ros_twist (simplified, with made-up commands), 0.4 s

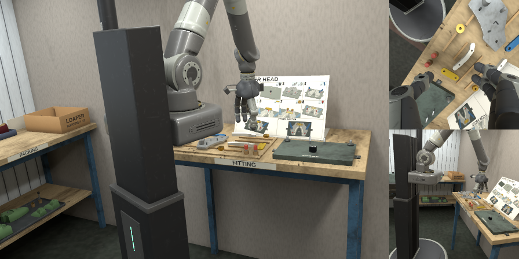R 502 141 130, 1 4 -100, 51 86 4, 88, tips 0 -60 177, 30 53 178, 0 52 178, -30 121 159. Base. Camera -561 -864 523, 59 76 -27, 77 -63 -9

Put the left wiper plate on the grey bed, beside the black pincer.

twist: {linear: {x: -0.080, y: 0.237, z: -0.003}, angular: {x: -0.04, y: -0.01, z: 0.70}}
gripper: {position: 0.094}
thumb: {thumb_x: 0.000, thumb_y: 0.004, thumb_z: 0.001}
index: {index_x: 0.000, index_y: 0.000, index_z: 0.000}
middle: {middle_x: 0.000, middle_y: 0.000, middle_z: 0.000}
ring: {ring_x: 0.000, ring_y: 0.000, ring_z: 0.000}
cmd_vel: {linear: {x: 0.000, y: 0.000}, angular: {z: 0.000}}
